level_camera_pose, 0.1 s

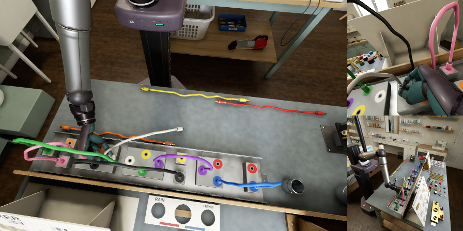R -240 590 105, 64 65 -41, -53 -1 -85, 2, tips 19 35 124, 16 58 124, 7 45 63, -11 43 56, -23 42 51. Base. Camera 1506, 1 91 42, 100 -1 0
R440647276564565459447499415002t500500500i500500500m500500500r500500500l500500500 B500500500

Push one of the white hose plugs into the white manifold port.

R440647276564566460447500415000t500511497i501491497
